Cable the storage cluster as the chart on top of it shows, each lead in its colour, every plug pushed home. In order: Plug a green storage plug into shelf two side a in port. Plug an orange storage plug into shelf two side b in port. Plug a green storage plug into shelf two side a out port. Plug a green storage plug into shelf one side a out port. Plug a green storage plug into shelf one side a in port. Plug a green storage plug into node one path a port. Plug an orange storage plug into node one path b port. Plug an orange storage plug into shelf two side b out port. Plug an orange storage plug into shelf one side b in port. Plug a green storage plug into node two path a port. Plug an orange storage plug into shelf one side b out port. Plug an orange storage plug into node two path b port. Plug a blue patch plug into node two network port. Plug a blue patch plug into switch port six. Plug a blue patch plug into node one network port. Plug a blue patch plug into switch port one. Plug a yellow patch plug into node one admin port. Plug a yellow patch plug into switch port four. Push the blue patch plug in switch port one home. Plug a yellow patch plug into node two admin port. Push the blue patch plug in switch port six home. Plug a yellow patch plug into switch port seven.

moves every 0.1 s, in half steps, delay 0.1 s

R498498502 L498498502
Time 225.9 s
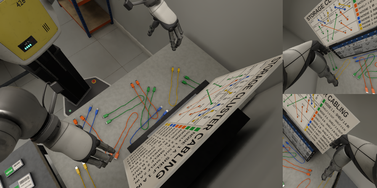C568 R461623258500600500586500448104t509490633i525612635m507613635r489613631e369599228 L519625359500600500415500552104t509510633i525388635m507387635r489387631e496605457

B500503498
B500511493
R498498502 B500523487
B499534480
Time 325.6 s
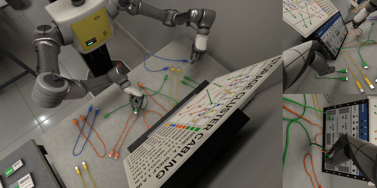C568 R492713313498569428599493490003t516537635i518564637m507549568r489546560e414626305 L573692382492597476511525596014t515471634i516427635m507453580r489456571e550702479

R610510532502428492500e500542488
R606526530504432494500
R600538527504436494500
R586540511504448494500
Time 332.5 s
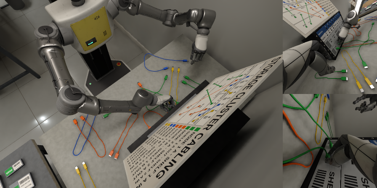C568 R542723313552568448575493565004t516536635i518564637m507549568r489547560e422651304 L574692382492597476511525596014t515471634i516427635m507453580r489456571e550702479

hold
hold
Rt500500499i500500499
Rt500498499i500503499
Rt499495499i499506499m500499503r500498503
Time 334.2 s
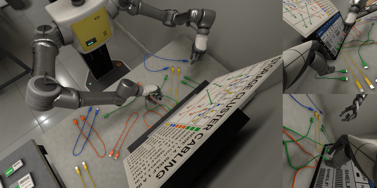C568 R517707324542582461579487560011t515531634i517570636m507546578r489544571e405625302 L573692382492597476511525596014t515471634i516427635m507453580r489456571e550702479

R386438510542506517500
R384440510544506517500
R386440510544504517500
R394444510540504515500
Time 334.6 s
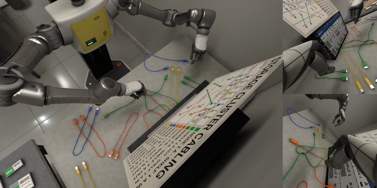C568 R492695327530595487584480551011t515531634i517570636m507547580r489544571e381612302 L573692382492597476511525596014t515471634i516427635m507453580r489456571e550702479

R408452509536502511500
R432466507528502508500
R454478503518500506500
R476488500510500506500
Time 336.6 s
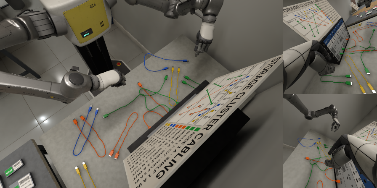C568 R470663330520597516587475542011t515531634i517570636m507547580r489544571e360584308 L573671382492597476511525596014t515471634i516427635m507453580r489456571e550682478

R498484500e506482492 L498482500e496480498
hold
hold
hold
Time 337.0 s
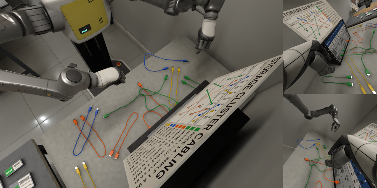C568 R470659330520597516587475542011t515531634i517570636m507547580r489544571e361580307 L573667382492597476511525596014t515471634i516427635m507453580r489456571e550677479

hold
R488506486500504500500t500499500i500501500 L488510498500492494500
R478518466500508500500t500498500i500502500 L476526494502480488500
R465530440500514498500 L462542491506466480500
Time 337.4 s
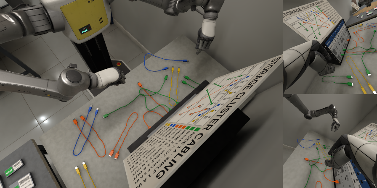C568 R470660329520597515588475541011t515531634i517570636m507547580r489544571e360580307 L573668381494597476510525596014t515471634i516427635m507453580r489456571e549678479

R457540419500518498500e454544489 L452556485510454474500
R449550405500522500500e448558487 L442570481514446470500e464558481
R447554397500524500500e450558491 L438578477518442470500e463562451
R444556395498526500500e456550495 L438580475522440470500e465556424
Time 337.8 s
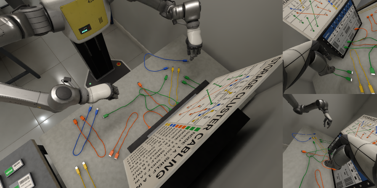C568 R461668313523596513592474529014t515529634i517572636m507547580r489544571e350589305 L565681379518597485482519597014t515471634i516427635m507453580r489456571e543688480

R445556397498526502500 L442580475524440470500
R447554399500526500500 L442580475528440474500
R451552405500524500500 L444578477530442478500
R461540425498518500500 L456562479526454482500e428552393
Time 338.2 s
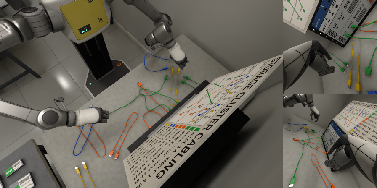C568 R450681289525597509596474511014t515529634i517572636m507547580r489544571e340600305 L553698375538591513444511582014t515471634i516427635m507453580r489456571e535699462

R473526450498512500500 L468546482520468488500e367586400
R479518464498510500500 L474542490518472492500e357578414
R482516466498510500500 L474544494520472492500e385546432
R484516466498510502500 L472552490524468492500e395526432
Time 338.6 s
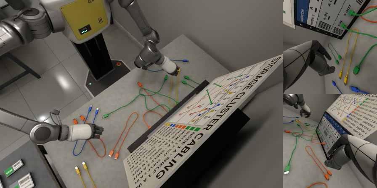C568 R443688276526596506597474501014t515529634i517572636m507547580r489544571e337605305 L545709371539584538424507565014t515471634i516427635m507453580r489456571e512713442

R484516468498508502500 L468560484528462494500e391514424
R490510480498506500500 L468552486524468494500e413504433
L476536490518478496500e443498455
R500496504500500500500 L488518498510488498500e470496474
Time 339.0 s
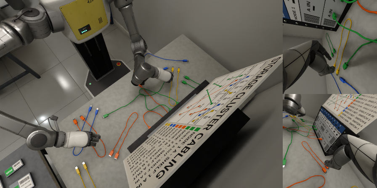C568 R439692268525597504597475495014t515529634i517572636m507547580r489544571e337608304 L539720369531574560411502545014t515471634i516427635m507453580r489456571e490717428

hold
L500502502
hold
hold
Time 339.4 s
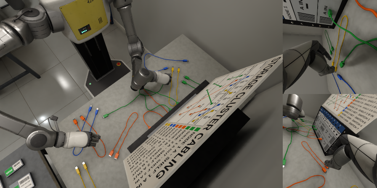C568 R439692269525597504597475495014t515529634i517572636m507547580r489544571e337608304 L537722369529570565408501540014t515471634i516427635m507453580r489456571e486717425

hold
R502496504 L502498504
R504496506 L504498504
R502496506
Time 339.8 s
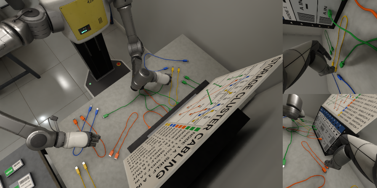C568 R439692269525597504597475495014t515529634i517572636m507547580r489544571e337608304 L537722369529570565408501540014t515471634i516427635m507453580r489456571e487717425

hold
hold
L504514512
L508534522
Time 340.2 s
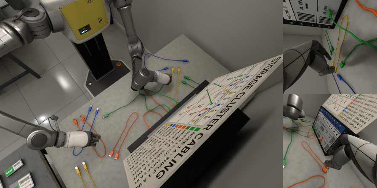C568 R439692269525597504597475495014t515529634i517572636m507547580r489544571e337607304 L537722369529570565408501540014t515471634i516427635m507453580r489456571e487717425

L512550530498498502500
L512554530
L508548522
L504536510
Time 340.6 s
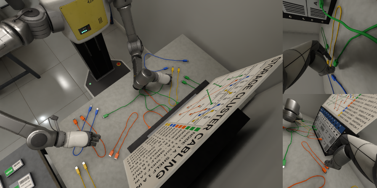C568 R439692269525597504597475495014t515529634i517572636m507547580r489544571e337607304 L540734375527571565408500539014t515471634i516427635m507453580r489456571e485721433

L500520504
hold
hold
Lt500495499i501506499
Lt501486496i502515496m500500497r500500497
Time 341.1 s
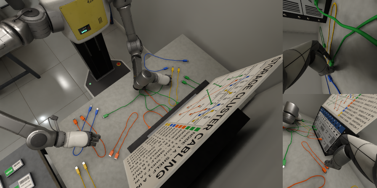C568 R439692269525597504597475495014t515529634i517572636m507547580r489544571e337607304 L540737375528571565408500539014t515471634i516427635m507453580r489456571e484721434

Lt502477493i504524492
L500498502t502476492i504524491m500500496r500500497
L500488502t502479493m500500497r500500497
L502474502t501479493m500500497r500500497
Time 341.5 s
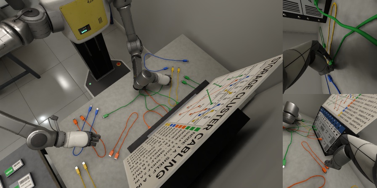C568 R439692269525597504597475495014t515529634i517572636m507547580r489544571e337608304 L540737375528571565408500539004t516464632i517436633m507453577r489456568e484721434

L500468504t501486496i502512496m500500497r500500497
L500472504t500494498i501505499m500500497r500499497
L500482502t500493498m500500497r500499497
Lt500493498m500500497r500499497
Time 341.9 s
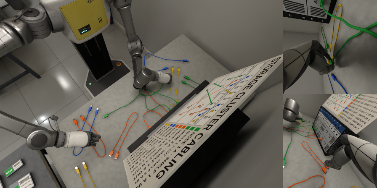C568 R439692269525597504597475495014t515529634i517572636m507547580r489544571e337607304 L540731375528571564408500539004t516464633i517435634m507453573r489456564e485721433

Lt500492498i501509498m500500497r500499497
hold
L500496502t500490497i501511497m500499498r499499499
L500480502502502500500t501488496i502511496
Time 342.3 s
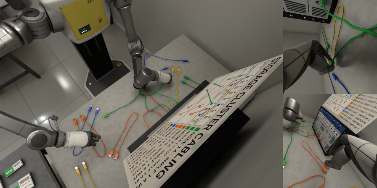C568 R439692269525597504597475495014t515529634i517572636m507547580r489544571e337607304 L540731375528571565408500539004t516464633i517435635m507453569r489454561e485720432

L498462500502504500500t501486496i502512496
L496450488500518500500t501486496m500499499e520492494
L492448474500534500500t501486496
L487454462500550500500t501485495i502514495
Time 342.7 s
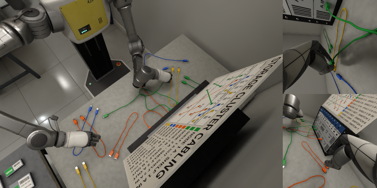C568 R439692269525597504597475495014t515529634i517572636m507547580r489544571e337607304 L540722372534571562412500548004t516464633i517435634m507451568r488454560e489719431

L485462452500562500500t502482494i503518494
L485470448498568500500t502479492i504521492
L485474448498570500500t502475491i504524490
L487474448498570500500t503472488i504527487e559492535
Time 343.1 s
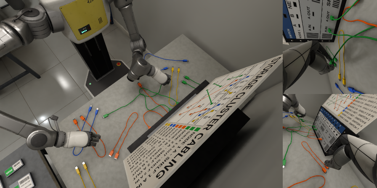C568 R439692269525597504597475495014t515529634i517572636m507547580r489544571e337607304 L538715362556570544438500578004t516463633i518435635m507451568r488454560e491720435

L489474450498572502500t503469486i505530485e583480537
L489476450498572504500t503470486e577478535
L489476450498570504500t504470486
L491474448498570502500t503470486
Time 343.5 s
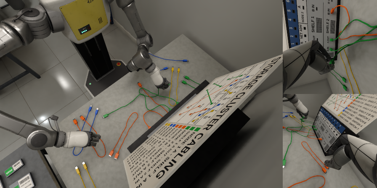C568 R440692269525597504597475495014t515529634i517572636m507547580r489544571e337607304 L536710349570571510486500599003t516463633i518435635m507451568r488454560e505717442

L493474448498572502500t503470486
L495474450498572504500t503470487
L495474450498570504500t503470487
L497472452498566504500t503470486
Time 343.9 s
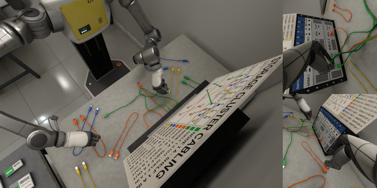C568 R439692269525597504597475495014t515529634i517572636m507547580r489544571e337607304 L533705336565571474537499593003t517462633i518435635m507451568r488454560e520709446

L501474454498558504500t503470486
L515484452498542504500t503470486
L529492450498526502500t503470486
L531498458498512502500t503470486
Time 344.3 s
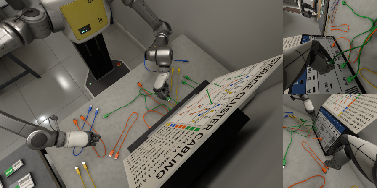C568 R439692269525597504597475495014t515529634i517572636m507547580r489544571e337607304 L533701324549572450572500570003t517463633i518435635m507451568r488454560e535696445

L530502470t503470486
L518500484t503470486
Lt503473489i504527488
Lt502481493i503520492m500500499r500499499
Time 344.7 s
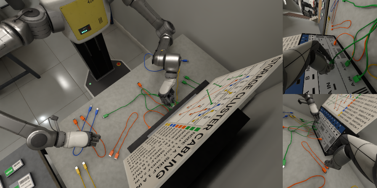C568 R439692269525597504597475495014t515529634i517572636m507547580r489544571e337607304 L538701316545572447575501566003t517462633i518435635m507451568r488454560e537691440

Lt501489496i501513495
Lt501488496
Lt502488496
L500498502500502502500t502487496i502513496m500500501
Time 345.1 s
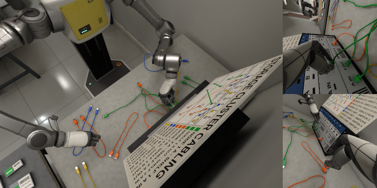C568 R439692269525597504597475495014t515529634i517572636m507547580r489544571e337607304 L538701316545572447575501566004t516464633i517435634m507451567r488453560e537691440

L502498502500502504500
L506496500498502508500
L508494500498502510500
L508494498500502508500
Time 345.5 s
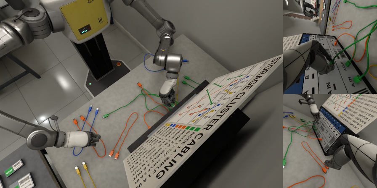C568 R439692269525597504597475495014t515529634i517572636m507547580r489544571e337607304 L539701316542573446576504565004t516464633i517435635m507451567r488453560e538690440

L508496496
L510498494
L508500492
L508500494
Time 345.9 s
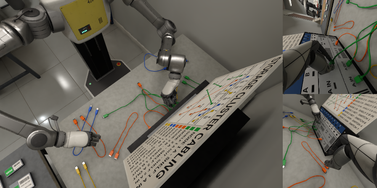C568 R439692269525597504597475495014t515529634i517572636m507547580r489544571e337607304 L541701315539575446576506564004t516464633i517435635m507451567r488453560e539689439

L506498496t502484495i502516494
L504498498498500500500t503480493i503520492
Lt503477491i504523490
Lt504474490i505526489
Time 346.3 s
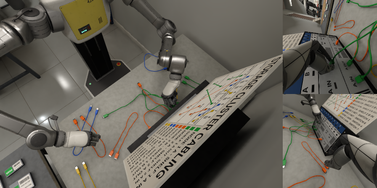C568 R439692269525597504597475495014t515529634i517572636m507547580r489544571e337607304 L541701314539575446576507564004t516463633i517435635m507451567r488453560e539688438

L506500498t504469487i506530486
L508500496t504470487
L512502494t504470487
L514502490t504470487
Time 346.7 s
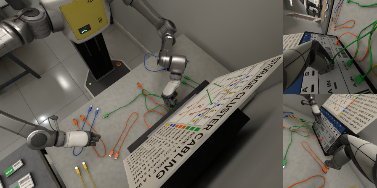C568 R439692269525597504597475495014t515529634i517572636m507547580r489544571e337608304 L541701314539575446576507564003t516463633i517435634m507451567r488453560e539688438

L514502490t504470487
L514504492t503470487
L510504494t503470487
Lt503470487
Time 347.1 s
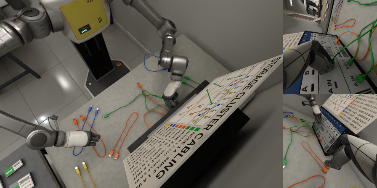C568 R439692269525597504597475495014t515529634i517572636m507547580r489544571e337608304 L542701312539575446576507564003t516463633i517435634m507451567r488453560e539687437

Lt503470487
Lt503470487
L504502500t503470487
L498500504t503470487
L498500504t503470487
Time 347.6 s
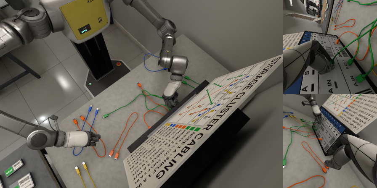C568 R439692269525597504597475495014t515529634i517572636m507547580r489544571e337608304 L542701313539574446576507564003t516463633i517435635m507451567r488453560e539688438

Lt503470486
Lt503470486
Lt503470486
Lt502477491i504523490
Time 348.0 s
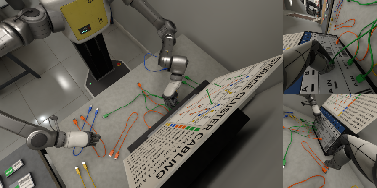C568 R439692269525597504597475495014t515529634i517572636m507547580r489544571e337607304 L542701313539574446576507564004t516463633i517435635m507451567r488453560e539688438

Lt500492498i501508498
Lt500501500i500499500
hold
Li500499500
Lt500500499
L498496506t500501500i500499500
L490486516
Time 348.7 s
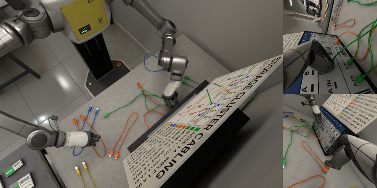C568 R439692269525597504597475495014t515529634i517572636m507547580r489544571e337607304 L542701313539574446576507564007t516465633i517433635m507451568r488453560e539688438

L482474528
L477466538500500500500e502504518
L477466544502500502500t500501500m500500502r500502504e504502520
L491480538504498504500t500502500i500499500m500502507r501503507
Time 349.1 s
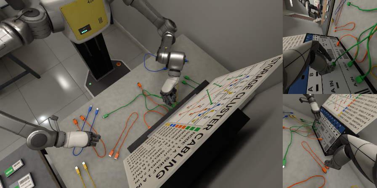C568 R439692269525597504597475495014t515529634i517572636m507547580r489544571e337607304 L538696319539574446576507564008t516466633i517432635m507451568r488453560e540689443

L506496530506498504500t500502501m500501505r501503508
L518506526508496506500i500499501m499501507r501502507
L526510528508496508500m499499504r500501505
L541520543514494510500m499499504r500500503
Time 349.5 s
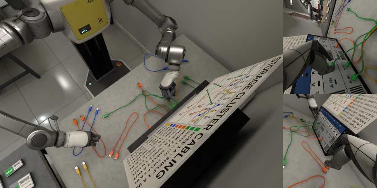C568 R439692269525597504597475495014t515529634i517572636m507547580r489544571e337607304 L539695325538578450575506566010t515468634i517431635m507453574r489456568e541688446

L557530559520490514500i499500500m500500502
L573536573522488520500m500500502
L581542581524486524500m500500502
L585544585526486526500m500500502e519480538
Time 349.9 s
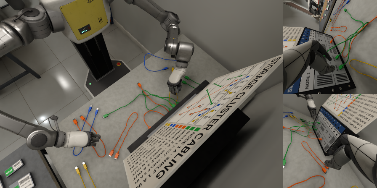C568 R439692269525597504597475495014t515529634i517572636m507547580r489544571e337607304 L550702337532587463570505572011t515468634i516430636m507452578r489457571e545684454

L585546587526486526500
L585544585526484526500m500501501
L585542583524484524500
L579540579522486524500m500500501
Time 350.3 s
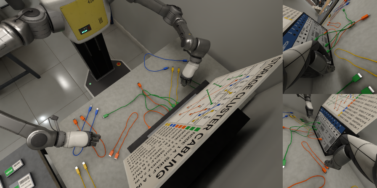C568 R439692269525597504597475495014t515529634i517572636m507547580r489544571e337608304 L568712356517597483561503580011t515468634i516430636m507453579r489457571e549680463

L569536569520488522500
L549526551514492516500
L533516536510494510500
L516508518
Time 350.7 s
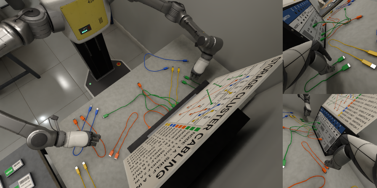C568 R440692269525597504597475495014t515529634i517572636m507547580r489544571e337608304 L582721370502600498553501585011t515468634i516430636m507453580r489457571e551676465

L504500506502498500500
L498498502
hold
hold
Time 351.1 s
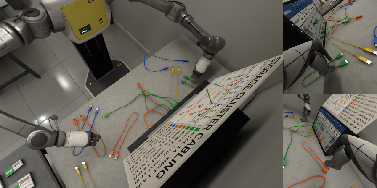C568 R440692269525597504597475495014t515529634i517572636m507547580r489544571e337608304 L585722373500600500552500586011t515468634i516430636m507453580r489457571e551675464

hold
L490516506t500503500i500498500
L480534512500502500500
L472548516
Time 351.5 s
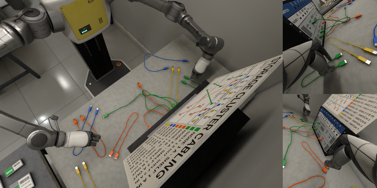C568 R440692269525597504597475495014t515529634i517572636m507547580r489544571e337608304 L583724373500600500552500586012t515470634i516429636m507453580r489457571e551676465

L470552516498502500500
L480548512
L490536506500502500500
L496518502
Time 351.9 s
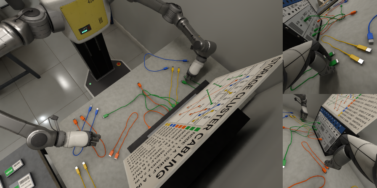C568 R439692269525597504597475495014t515529634i517572636m507547580r489544571e337608304 L579735376500600500553500585014t515471634i516429636m507453580r489457571e548682469

L498506502
L500504504i500498500
hold
Lt500497500i500502500
Lt501495500i500504500
Li500505500
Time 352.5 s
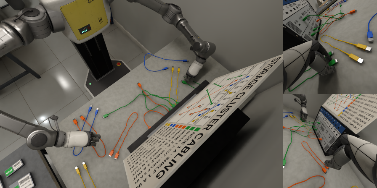C568 R439692269525597504597475495014t515529634i517572636m507547580r489544571e337608304 L578736376500600500553500585014t515471634i516429636m507453580r489457571e547683468

Lt501495500i501506500
Lt501496500i501506500
Lt501496500i501507500
Lt501496500i501508499
